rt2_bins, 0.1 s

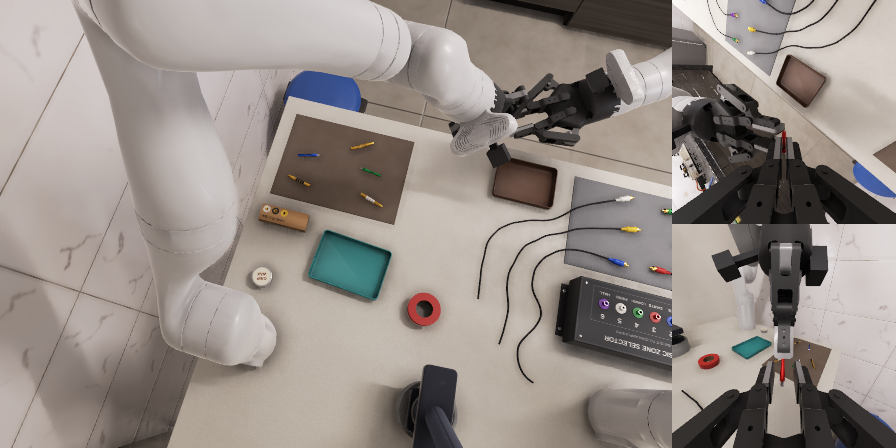R 494 -64 184, -44 88 -15, 89 45 6, 22. L 471 -22 207, 30 -53 -80, -34 72 -61, 4. Camera 27 162 903, 30 6 -95, 20 -98 0

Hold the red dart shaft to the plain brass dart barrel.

0 129 127 126 128 128 128 185 128 128 128 128 128 128 255
